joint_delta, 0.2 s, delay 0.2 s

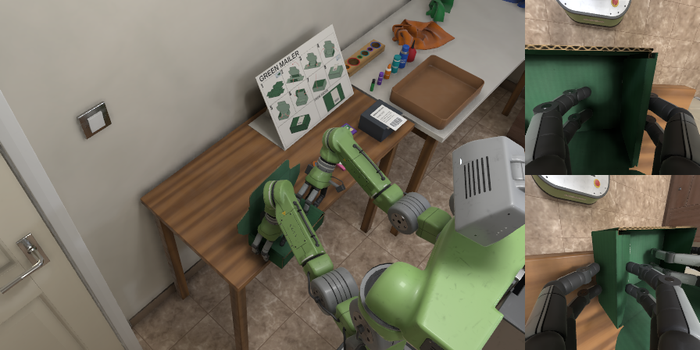R joints 6 -3 60 50 90 -141 -34, 523 -112 824, -3 55 -84, -6 83 55, 36, tips 18 -25 147, 18 26 147, -18 26 147, -18 -25 146. L joints -20 -5 76 31 42 -133 -19, 513 71 803, 0 13 -99, -6 99 13, 61, tips 18 38 146, 18 -39 147, -18 -38 147, -18 38 146. Torso joints 624. Base. Camera -10 659 2182, 42 -45 -79, -72 -69 0

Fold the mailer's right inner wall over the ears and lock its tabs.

R478498501511458497514493t500505500i500498499m500498500r500504501 L498501490500489504497499i500501501m500499500r500500500 B500500500
